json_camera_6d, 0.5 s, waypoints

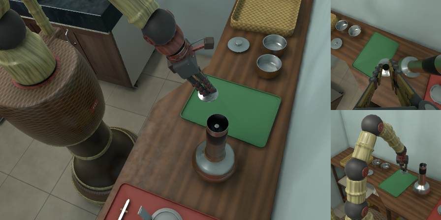R 130 -75 811, 53 43 73, 7 84 -55, 20. Base. Camera 930, -13 -53 -84
{"arm": {"position": [0.130, -0.075, 0.811], "rotation": [0.848, -0.338, -0.408, 0.071, 0.835, -0.545], "gripper": 0.020}, "base": [0.000, 0.000, 0.000]}

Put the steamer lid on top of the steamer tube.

{"arm": {"position": [0.104, -0.058, 0.669], "rotation": [0.851, -0.216, -0.478, -0.081, 0.846, -0.527], "gripper": 0.014}, "base": [0.000, 0.000, 0.000]}
